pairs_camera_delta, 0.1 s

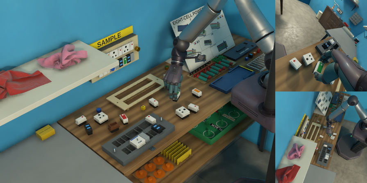R 182 11 1806, 6 82 58, -40 55 -73, 40, tips 15 19 125, 23 74 125, 6 74 125, -9 41 58, -21 40 53. Base. Camera 1148, -5 -82 -57

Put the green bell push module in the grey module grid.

position x=-35 y=+32 z=-45 rotation rx=+1.5 ry=+21.5 rz=+15.6 grip=-15 thumb thumb_x=+1 thumb_y=+15 thumb_z=-2 index index_x=-1 index_y=-6 index_z=-1 middle middle_x=+0 middle_y=-8 middle_z=-2 ring ring_x=-1 ring_y=+1 ring_z=-2 little little_x=+0 little_y=+1 little_z=-1 | base forward=+0 left=+0 turn_left=+0.0
